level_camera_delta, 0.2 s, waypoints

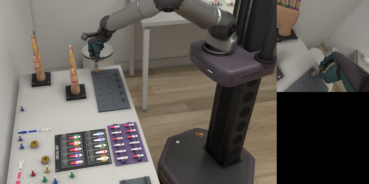R -190 778 1351, 0 100 0, -56 0 83, 7, tips 14 36 124, 24 58 126, 7 57 125, -10 40 59, -21 39 54. Base. Camera 1629, 1 58 81, 100 -1 0

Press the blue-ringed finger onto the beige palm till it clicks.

R500500500500500500493t502510497i499494498m500496498r500501498l500501498
